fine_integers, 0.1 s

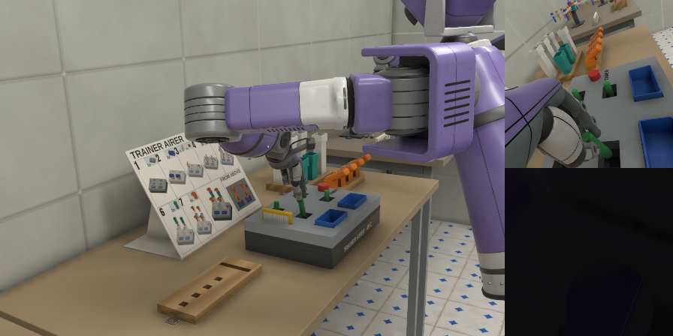R 528 -309 242, 0 0 -100, -26 97 0, 62, tips 15 8 125, 24 85 126, 6 85 126, -10 40 66. L 473 45 141, -8 -18 -98, -68 73 -8, 5, tips 14 -37 124, 24 -56 126, 6 -58 125, -11 -43 56. Base. Camera -437 885 563, 77 -58 -27, -62 -79 -4
52826,-30913,24189,-4118,31133,2,6240,1509,777,12468,2434,8522,12589,627,8512,12582,-982,4020,6577,47307,4493,14065,10812,-27902,2118,486,1398,-3713,12402,2385,-5642,12561,626,-5756,12454,-1075,-4270,5585,0,0,0

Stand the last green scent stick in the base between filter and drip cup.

52815,-30925,24167,-4115,31134,3,6278,1514,785,12470,2433,8539,12589,624,8528,12585,-980,4038,6508,47266,4620,13788,10801,-27863,2233,0,1577,-5248,11878,2168,-4733,12186,591,-5034,12122,-1027,-4231,5615,3,-11,0
